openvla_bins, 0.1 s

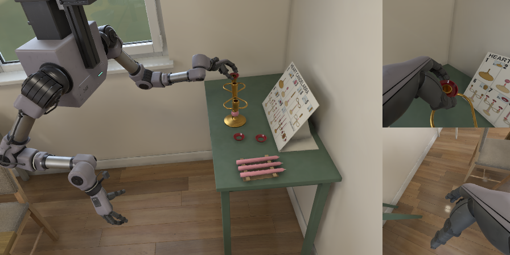R -277 319 1197, 55 27 79, 10 92 -39, 96, tips 15 -12 123, 26 105 124, 5 106 125, -16 106 122, -40 102 103. L 233 -293 1624, 73 63 27, -38 70 -60, 49, tips 16 -14 124, 23 -74 125, 5 -82 126, -12 -42 56, -28 -40 51. Base. Camera 1033, -10 -78 -62

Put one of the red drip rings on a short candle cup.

128 128 128 128 128 128 255 128 128 128 128 128 128 128 128 128 128 128 128 128 128 128 128 128 128 128 128 128 91 128 130 129 128 128 128 128 126 129 128 128 128 128 128 128 128 128 128
